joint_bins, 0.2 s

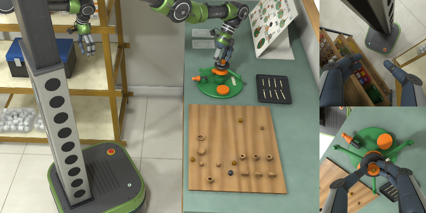R joints -4 46 29 -10 -114 -16, 632 -197 989, 0 0 -100, 94 33 0, 22, tips 0 -20 145, 12 17 147, -12 20 147. L joints -6 -49 128 -15 -95 -73, 116 189 961, -9 -39 -92, -24 90 -36, 49, tips 0 34 146, 12 -32 146, -12 -33 147. Torso joints 825. Base. Camera -291 -1390 2118, 33 64 -69, 89 -46 -1

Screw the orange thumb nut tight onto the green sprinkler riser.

121 113 156 88 136 60 59 128 127 128 128 130 128 128 129 128 128 128 128 128 128 128 101 128 128 128 128 128 128 128 128 128 128 128 128 128
